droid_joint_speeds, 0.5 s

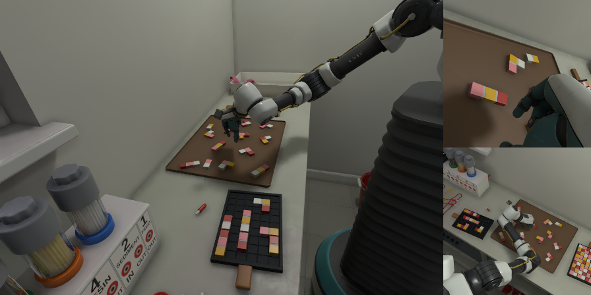R joints 3 47 92 9 -106 95, 329 -596 71, -11 -1 -99, -21 -98 3, 20, tips 15 22 125, 15 71 126, 6 43 74, -10 40 66, -22 39 59. Torso joints 364. Base. Camera 888 -28 526, -56 -63 -53, -72 69 -7

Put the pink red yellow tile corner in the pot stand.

[-0.16, 0.29, -0.21, 0.48, -0.01, 0.68, 0.79, 0.000, 0.000, 0.000, 0.000, 0.000, 0.000, 0.000, 0.000, 0.000, 0.000, 0.000, 0.000, 0.000, 0.000, 0.000, 0.000, 0.000, 0.000, 0.000]
